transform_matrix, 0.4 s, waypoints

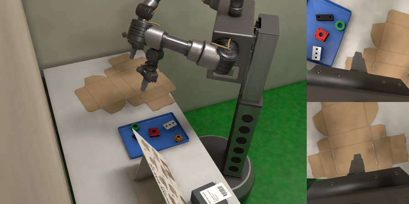R 597 -112 157, 24 24 -94, 71 -71 0, 0. L 457 157 156, 24 24 -94, 71 -70 0, 0. Base. Camera 86 1541 1370, 16 -72 -68, -97 -23 1
right matrix: 0.665 0.708 0.239 0.597 0.664 -0.706 0.244 -0.112 0.342 -0.004 -0.940 0.157; gripper: 0.000
left matrix: 0.662 0.710 0.239 0.457 0.667 -0.704 0.244 0.157 0.342 -0.002 -0.940 0.156; gripper: 0.000
base: 0.000 0.000 0.000

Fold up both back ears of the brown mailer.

right matrix: 0.665 0.708 0.239 0.596 0.664 -0.706 0.244 -0.112 0.342 -0.004 -0.940 0.104
left matrix: 0.662 0.710 0.239 0.457 0.667 -0.704 0.244 0.157 0.342 -0.002 -0.940 0.103
base: 0.000 0.000 0.001
